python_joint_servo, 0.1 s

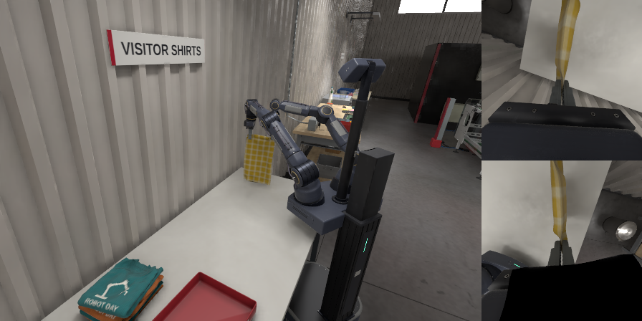R joints -19 57 40 50 -47 97 -1, 537 52 361, 1 -1 -100, 76 -65 1, 3. L joints -8 53 11 36 -28 95 -118, 636 166 350, 1 -1 -100, -75 66 -2, 3. Torso joints 588. Base. Camera -775 1093 889, 79 -48 -39, -51 -86 4
right.servo_j([-0.331, 0.988, 0.696, 0.869, -0.817, 1.697, -0.011])
right.gripper.move(0.003)
left.servo_j([-0.137, 0.924, 0.185, 0.635, -0.481, 1.656, -2.063])
left.gripper.move(0.003)
torso.move(0.588)
base.move(0.000, 0.000, 0.000)

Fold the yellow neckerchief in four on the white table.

right.servo_j([-0.332, 0.977, 0.691, 0.932, -0.823, 1.656, 0.029])
right.gripper.move(0.006)
left.servo_j([-0.104, 0.867, 0.194, 0.760, -0.468, 1.571, -2.044])
left.gripper.move(0.002)
